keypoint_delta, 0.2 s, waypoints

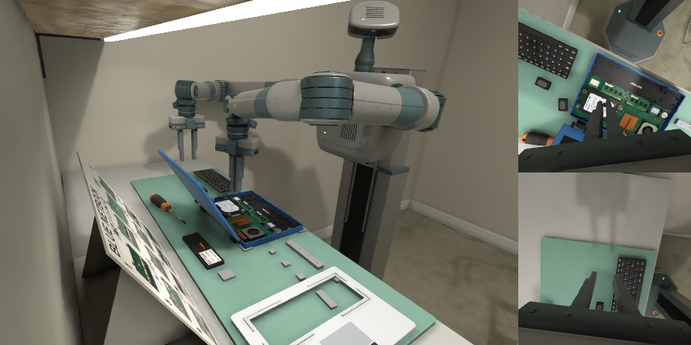R -264 360 1133, 0 100 0, 85 0 53, 38. L -53 374 884, 1 100 0, 92 -1 -38, 8. Base. Camera 462, 2 34 94, 100 -6 0

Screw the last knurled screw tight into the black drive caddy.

R500500500 L471512538494499514504499488 B500500500
